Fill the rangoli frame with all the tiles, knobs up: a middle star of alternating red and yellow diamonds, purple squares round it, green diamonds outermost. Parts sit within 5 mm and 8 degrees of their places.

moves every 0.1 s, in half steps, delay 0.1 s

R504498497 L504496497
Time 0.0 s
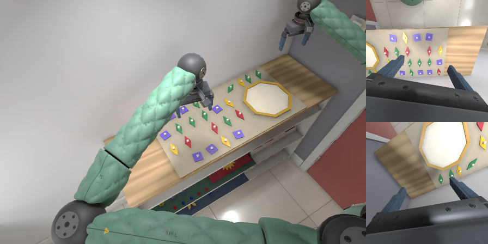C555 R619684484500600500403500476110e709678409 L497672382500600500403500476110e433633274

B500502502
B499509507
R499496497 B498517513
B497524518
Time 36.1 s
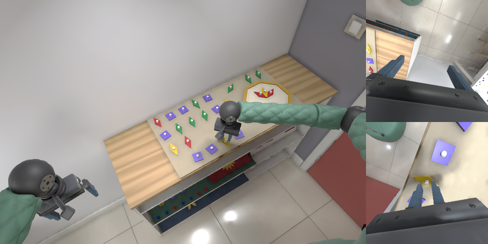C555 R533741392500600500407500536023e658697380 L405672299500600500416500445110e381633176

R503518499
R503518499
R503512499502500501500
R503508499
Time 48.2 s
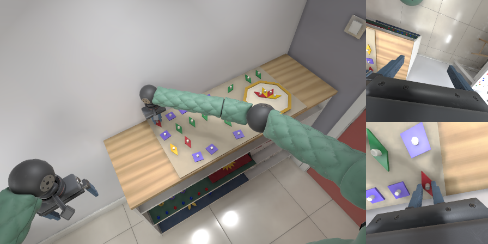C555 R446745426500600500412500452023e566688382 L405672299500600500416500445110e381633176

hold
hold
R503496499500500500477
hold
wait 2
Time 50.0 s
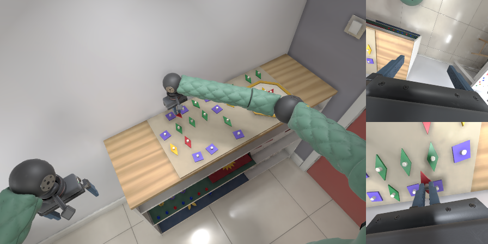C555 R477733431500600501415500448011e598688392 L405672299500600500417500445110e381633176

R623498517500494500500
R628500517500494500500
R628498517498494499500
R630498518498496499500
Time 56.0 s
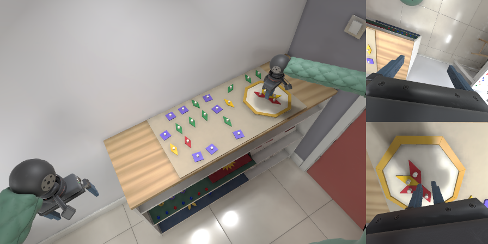C555 R592735451500600500426500432023e693666375 L405672299500600500417500445110e381633176

R382498503
R387500502e396540542
R383508502e390538541
R391516503
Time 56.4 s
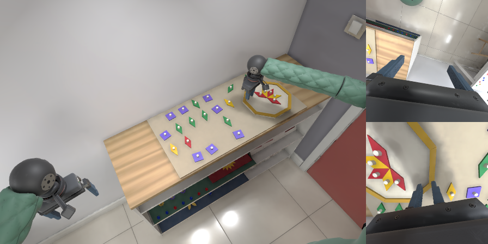C555 R564736452500600500426500432023e668678385 L405672300500600500416500445110e381633176

R410520502
R434518503
R466514501
R489508499
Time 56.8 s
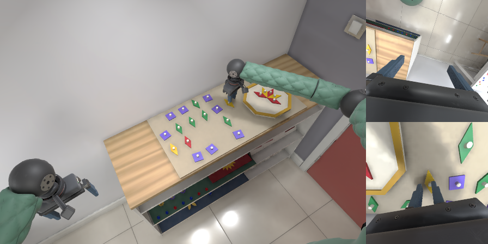C555 R546740453500600500426500433023e656683388 L405672300500600500416500445110e381633176

R503502499
hold
hold
hold
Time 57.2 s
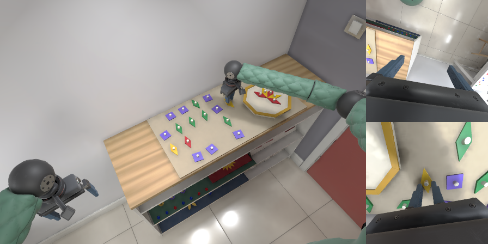C555 R544741453500600500426500432023e654684388 L405672299500600500417500445110e381633176

hold
hold
R504498500
hold
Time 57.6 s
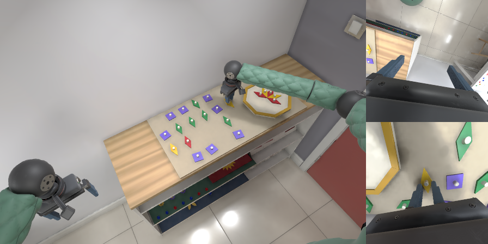C555 R544741453500600500426500432023e654684388 L405672299500600500417500445110e381633176

R504498500
hold
hold
R501508498500498500500
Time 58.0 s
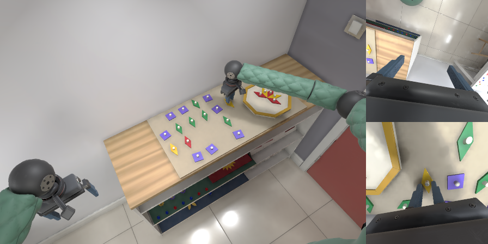C555 R545741454500600500426500432023e654684388 L405672299500600500417500445110e381633176

R502516496
R502516496
R503512499
R503508499
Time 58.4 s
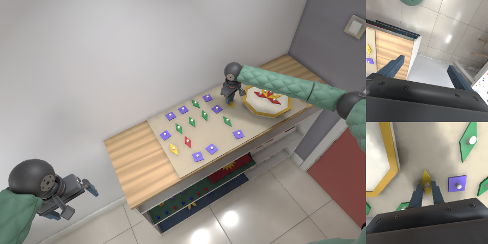C555 R545744453500600500427500432023e654685388 L405672299500600500416500445110e381633176

hold
R501498498
hold
hold
hold
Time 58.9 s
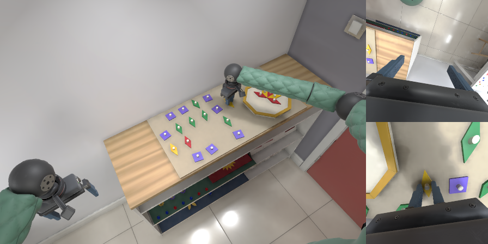C555 R545746453500600500427500432023e654685388 L405672299500600500417500445110e381633176

R503498499500500500477
hold
hold
hold
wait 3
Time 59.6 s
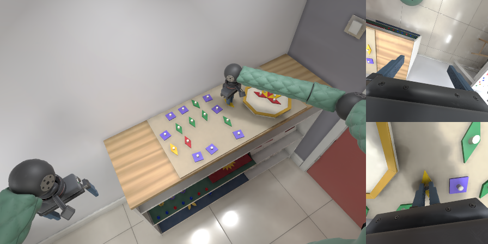C555 R545746453500600500427500432011e654685388 L405672299500600500416500445110e381633176

hold
R501486498
R501468498
R505454498
R514454498500504500500
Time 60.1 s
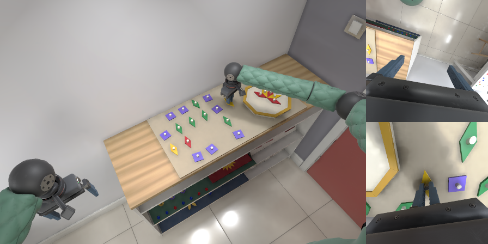C555 R545742453500600500427500432011e655683388 L405672299500600500416500445110e381633176

R534460495500510500500
R561472490500518500500
R584484488500524500500
R597492486499528502500e570480477
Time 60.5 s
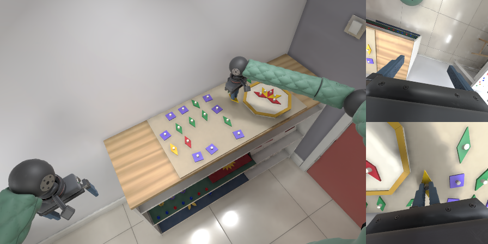C555 R552735452500600500422501438011e662681387 L405672299500600500416500445110e381633176

R606496484499530502500e577474471
R607500482500530500500
R605502483498530499500
R602506484498530499500
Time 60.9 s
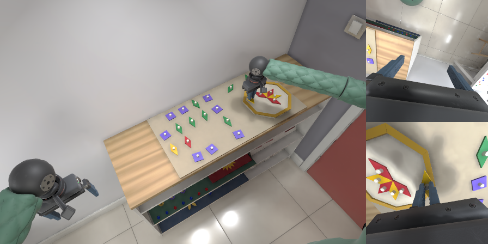C555 R574734449500600501410500457011e681674380 L405672299500600500417500445110e381632176

R594508487500528500500
R580508488500524500500
R555508489500516500500
R526504493500508500500
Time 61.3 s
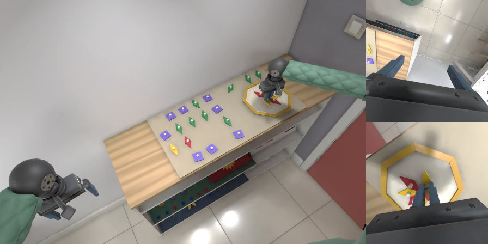C555 R595736447500600500403500476011e696667372 L405672299500600500417500445110e381632176

R511502496
hold
hold
hold
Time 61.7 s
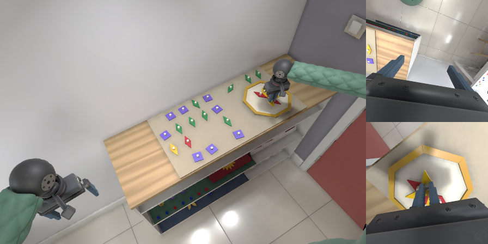C555 R599738446500600500402500480011e699666370 L405672300500600500417500445110e381633176

hold
hold
hold
R497496496
hold
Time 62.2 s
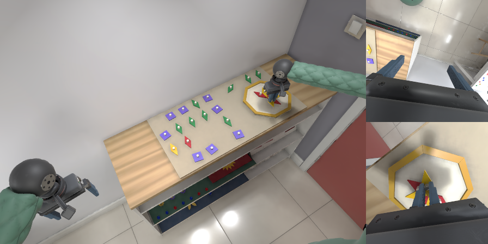C555 R599738446500600500402500480011e699666370 L405672300500600500416500445110e381633176

hold
hold
R500504500
R498512499
